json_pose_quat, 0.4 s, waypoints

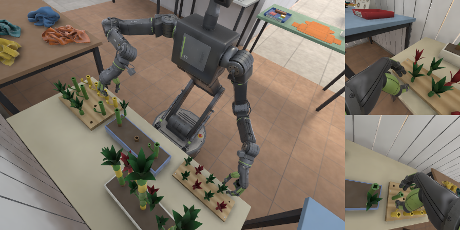R 484 -202 234, 2 0 -100, 92 -38 2, 37, tips 15 21 124, 24 73 125, 7 73 125, -10 40 66, -21 39 60. L 385 516 33, 55 -32 -77, -51 -86 -1, 28, tips 15 -25 125, 24 -68 125, 6 -68 125, -10 -41 66, -21 -39 60. Base. Camera 801 367 872, -53 -31 -79, -64 76 13
{"right": {"position": [0.484, -0.202, 0.234], "rotation": [0.007, 0.831, 0.556, 0.010], "gripper": 0.037, "thumb": [0.015, 0.021, 0.124], "index": [0.024, 0.073, 0.125], "middle": [0.007, 0.073, 0.125], "ring": [-0.010, 0.040, 0.066], "little": [-0.021, 0.039, 0.060]}, "left": {"position": [0.385, 0.516, 0.033], "rotation": [0.084, 0.907, -0.251, 0.327], "gripper": 0.028, "thumb": [0.015, -0.025, 0.125], "index": [0.024, -0.068, 0.125], "middle": [0.006, -0.068, 0.125], "ring": [-0.010, -0.041, 0.066], "little": [-0.021, -0.039, 0.060]}, "base": [0.000, 0.000, 0.000]}

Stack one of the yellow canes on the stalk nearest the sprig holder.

{"right": {"position": [0.461, -0.354, 0.178], "rotation": [0.002, 0.906, 0.424, 0.003], "gripper": 0.038, "little": [-0.021, 0.039, 0.059]}, "left": {"gripper": 0.029}}
